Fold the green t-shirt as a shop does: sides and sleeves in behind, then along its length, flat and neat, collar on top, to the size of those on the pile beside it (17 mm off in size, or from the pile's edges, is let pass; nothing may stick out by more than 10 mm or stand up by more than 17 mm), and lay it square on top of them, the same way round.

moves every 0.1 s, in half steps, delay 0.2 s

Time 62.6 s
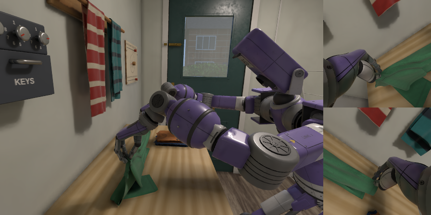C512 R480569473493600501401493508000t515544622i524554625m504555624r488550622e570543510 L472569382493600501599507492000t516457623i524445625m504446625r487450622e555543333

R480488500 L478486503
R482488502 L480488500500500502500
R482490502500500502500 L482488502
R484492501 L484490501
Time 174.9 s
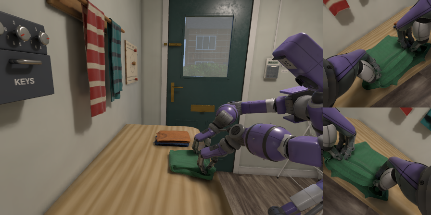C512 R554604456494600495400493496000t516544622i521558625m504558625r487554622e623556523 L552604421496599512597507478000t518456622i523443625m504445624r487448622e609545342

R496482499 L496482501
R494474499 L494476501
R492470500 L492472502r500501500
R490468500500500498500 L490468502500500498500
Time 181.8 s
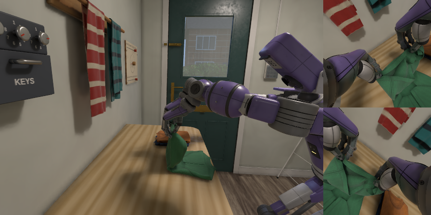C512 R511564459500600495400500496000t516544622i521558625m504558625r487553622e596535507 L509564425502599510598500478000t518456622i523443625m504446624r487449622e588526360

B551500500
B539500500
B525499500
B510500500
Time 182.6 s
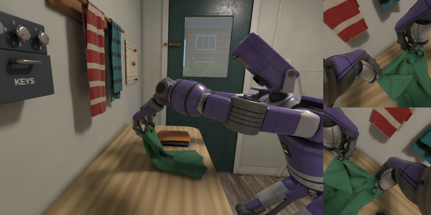C512 R484564460500600495400500496000t516544622i521558625m504558625r487553622e566535510 L482564427502599510598500478000t518456622i523443625m504446624r487449622e557526363

hold
hold
hold
hold
hold
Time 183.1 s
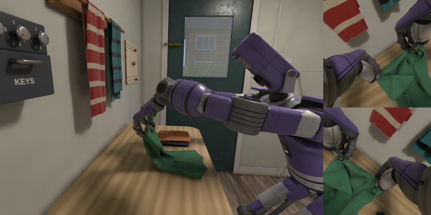C512 R484564460500600495400500496000t516544622i521558625m504558625r487553622e566535510 L482564427502599510598500478000t518456622i523443625m504446624r487449622e557526363

hold
R496502501 L496502501
R490504502500500502500 L490506500500500502500
R482510501499500504500 L482510501501500504500
R474516503499500506500 L474514501501500506500
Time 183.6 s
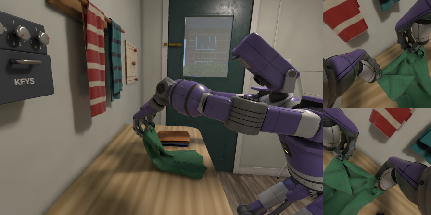C512 R484565460500600495400500496000t516544622i521558625m504558625r487553622e566535509 L482564427502599510598500478000t518456622i523443625m504446624r487449622e557526363

R468522502500500510500 L468520502502500510500
R462526503500500510500 L462528501502500512500
R456532502500500512500 L456532502502500512500
R452536503498500513500 L450538504502500512500
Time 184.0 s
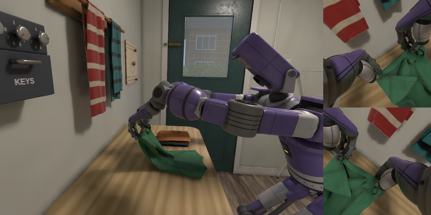C512 R478568461495600495400494496000t516544622i521559625m504558625r487553622e565537508 L476568427497599511597506478000t518456622i523443625m504446624r487449622e556529365

R452540505499500515500 L452540505505498513500
R452546505499500515500 L452546505503498514500
R454550505501500514500 L456550502503500514500
R458550504500500512500 L458552502502500512500
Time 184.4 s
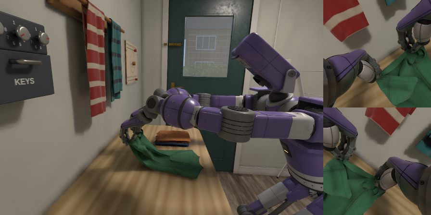C512 R467576462486599494401486496000t516544622i521559625m504558625r487553622e564542503 L465576428488598514597515479000t518456622i523443625m504446624r487449622e554535370

R464552503500500512500 L464554501502500512500
R468554504498500513500 L466554505502500512500
R472556503498500511500 L470554502502500510500
R474550503500500508500 L474550503502500510500
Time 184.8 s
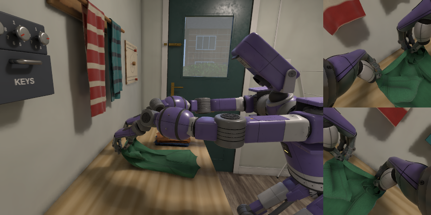C512 R459587462478597494403477495000t516544622i521559625m504558625r487553622e562548497 L456587429480597515595523479000t518456622i523443625m504446624r487449622e553542377

R478546502502500508500 L480548502502500508500
R484544501500500508500 L484542501501500506500
R488538500 L486538501501500506500
R490530502499502504500 L490530502
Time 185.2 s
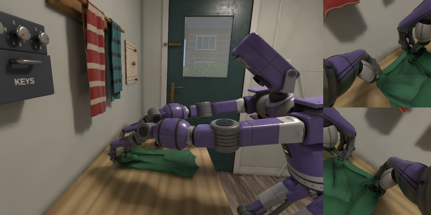C512 R454597463472596494404472495000t516544622i521559625m504558625r487553622e562553490 L451597429475595516594528479000t518456622i523443625m504446624r487449622e554550385

R494520499 L494520501
R496512501 L498514498500498502500
R498504500502500502500
hold
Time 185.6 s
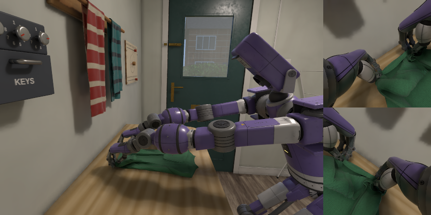C512 R452603463470595493405469496000t516544622i521559625m504558625r487553622e562556484 L449603430473595517593530479000t518456622i523443626m504446624r487449622e555553393

R500502500
hold
hold
Ri499483493 L498500500t501479490
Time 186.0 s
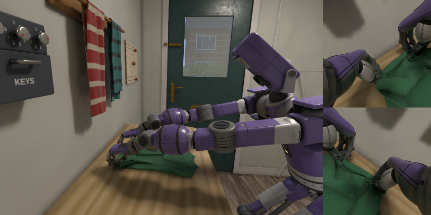C512 R452604463469595494405469496000t516544622i521559625m504558625r487553622e562556483 L449604429472595517593531480000t518456622i523443626m504446624r487449622e555554393

R498498500498500502500t501513494i500487495m500495497r500502500 L496498501500500502500t500486494i497513495m500503499r500498500
R496496501499500504500t500499500i500496498m500500499r500506500 L496498503501500506500t498500499i497503498m500497500r500492500
R494496501499500506500t499490502i501501500m500502500r500508500 L494496501501500506500t497508502i498499500m500495501
R492496500500500508500t498485503i500506500m500506501r500510500 L494496499502500508500t498516502i499493500m500490501r501492500
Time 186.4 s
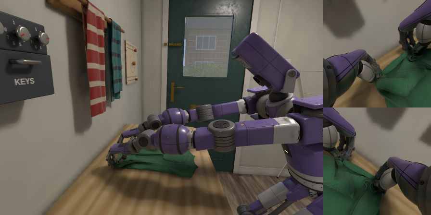C512 R451603463468595493405468496000t516544622i521559625m504558625r488554622e562556484 L449603430471594517593532480000t517456622i522442626m504446624r487448621e555554395

R492496502500500508500i500505501m500504501r500504500 L494494501502502508500t498512502i500496500m500494501r500496500
R494496501500500508500t500489501i500508500m500507500r500507500 L494496499502502508500t500510501i500493500m500493501r500492500
R494496499500500508500t500496500i500502500m500502500r500502500 L494496501502500508500t500502500i500498500m500498500r500496500
R496498501t500493500i500505500m500505500r500506500 L494498501t500505500i500493500m500494500r500492500
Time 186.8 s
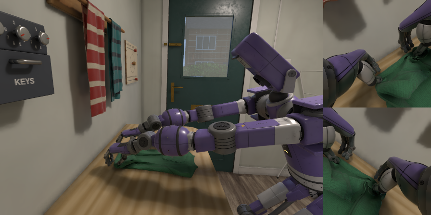C512 R450602463463593493407463496018t515530624i521563625m504563625r487563622e562556484 L447602429466592518591537479017t515470624i521438625m504437625r488439621e555555392

R498498500501500504500t500494500 L496498499501500504500i500495500m500496500
R498496502t500496500m500503500 L498496500
R500494502 L500492498i500499500
R502484500 L502484500502500502500
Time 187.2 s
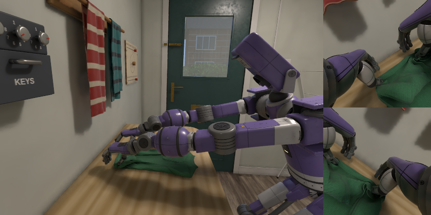C512 R449601464459591493409459496030t515523624i521569625m504569625r487569622e562557485 L446601430463591519589541480028t515474624i521431625m504431625r487431621e555555392

R502478502498500502500t500501500e501490528 L504478499e495482462
R504470501 L506472497500500502500
R509466502 L507466497
R511462502 L511462496
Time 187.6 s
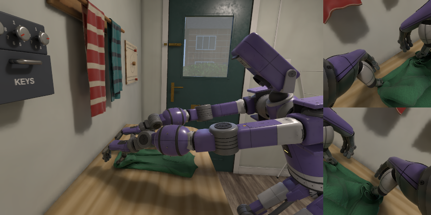C512 R449598464458591493409458496031t515523624i521569625m504569625r487570622e562556489 L447598429462590519589542480029t515475624i521431625m504431625r487430621e554553387

R515462501 L515460495500500498500
R522460500501500494500 L522460496499500494500
R529460503502500489500 L530462496498500488500
R533462502501498485500 L533462494497500484500
